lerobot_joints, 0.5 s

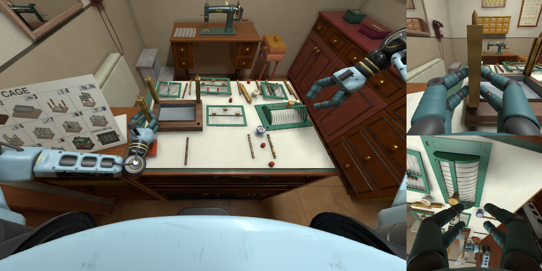R joints 81 60 -69 52 -75 102 -18, 522 -439 165, 0 46 -89, -98 -19 -10, 33, tips 19 -25 130, 19 25 131, -19 25 131, -19 -25 131. L joints 77 62 -128 129 -44 -83 -149, 491 229 112, 100 2 -1, 2 -100 -1, 12, tips 19 14 130, 19 -14 130, -19 -14 131, -19 14 130. Torso joints 712. Base. Head 0 57. Camera 122 -1 538, 54 0 -84, 0 -100 0
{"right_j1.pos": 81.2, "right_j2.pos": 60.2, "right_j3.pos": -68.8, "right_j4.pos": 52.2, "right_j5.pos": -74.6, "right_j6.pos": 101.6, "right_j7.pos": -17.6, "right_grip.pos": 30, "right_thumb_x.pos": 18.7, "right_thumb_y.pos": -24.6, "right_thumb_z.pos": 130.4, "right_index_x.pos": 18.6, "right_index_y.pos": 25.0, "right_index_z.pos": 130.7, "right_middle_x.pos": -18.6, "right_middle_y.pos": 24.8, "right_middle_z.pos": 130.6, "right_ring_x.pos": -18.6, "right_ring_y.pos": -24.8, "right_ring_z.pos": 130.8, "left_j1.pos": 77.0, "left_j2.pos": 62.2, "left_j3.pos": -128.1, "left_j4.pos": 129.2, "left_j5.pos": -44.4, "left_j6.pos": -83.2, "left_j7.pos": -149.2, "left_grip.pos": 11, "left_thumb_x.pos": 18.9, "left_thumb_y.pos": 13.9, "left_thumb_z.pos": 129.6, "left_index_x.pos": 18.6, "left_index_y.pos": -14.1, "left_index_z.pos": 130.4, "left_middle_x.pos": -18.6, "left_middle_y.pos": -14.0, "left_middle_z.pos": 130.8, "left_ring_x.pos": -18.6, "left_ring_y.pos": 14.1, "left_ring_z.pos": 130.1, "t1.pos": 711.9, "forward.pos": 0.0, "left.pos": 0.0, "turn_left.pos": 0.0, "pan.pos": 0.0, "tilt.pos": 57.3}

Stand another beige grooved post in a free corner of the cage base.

{"right_j1.pos": 81.2, "right_j2.pos": 60.1, "right_j3.pos": -68.8, "right_j4.pos": 52.0, "right_j5.pos": -74.7, "right_j6.pos": 101.6, "right_j7.pos": -17.6, "right_grip.pos": 29, "right_thumb_x.pos": 18.7, "right_thumb_y.pos": -24.6, "right_thumb_z.pos": 130.4, "right_index_x.pos": 18.6, "right_index_y.pos": 24.4, "right_index_z.pos": 130.8, "right_middle_x.pos": -18.6, "right_middle_y.pos": 24.6, "right_middle_z.pos": 130.5, "right_ring_x.pos": -18.6, "right_ring_y.pos": -24.9, "right_ring_z.pos": 130.8, "left_j1.pos": 75.7, "left_j2.pos": 61.6, "left_j3.pos": -128.0, "left_j4.pos": 127.9, "left_j5.pos": -45.3, "left_j6.pos": -83.5, "left_j7.pos": -148.0, "left_grip.pos": 0, "left_thumb_x.pos": 18.8, "left_thumb_y.pos": -13.2, "left_thumb_z.pos": 113.6, "left_index_x.pos": 18.6, "left_index_y.pos": 28.7, "left_index_z.pos": 95.6, "left_middle_x.pos": -18.6, "left_middle_y.pos": 30.1, "left_middle_z.pos": 93.8, "left_ring_x.pos": -18.6, "left_ring_y.pos": -27.9, "left_ring_z.pos": 99.1, "t1.pos": 711.7, "forward.pos": 0.0, "left.pos": 0.0, "turn_left.pos": 0.0, "pan.pos": 0.1, "tilt.pos": 57.3}
